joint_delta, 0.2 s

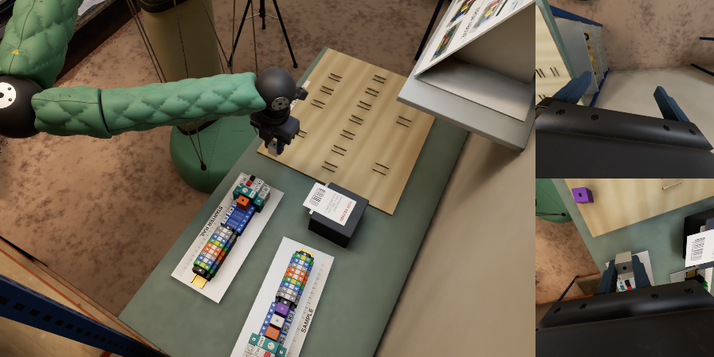R joints 64 53 -79 116 -109 87 -43, 665 -231 138, 0 1 -100, 97 24 0, 26. L joints 6 106 -25 128 91 -65 34, 498 548 253, 0 0 -100, 0 100 0, 110. Torso joints 865. Base. Camera 1075 -625 953, -37 34 -86, 67 74 0

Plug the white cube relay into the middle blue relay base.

R504540508483513493430492 L500500500499500500500500 B500500500
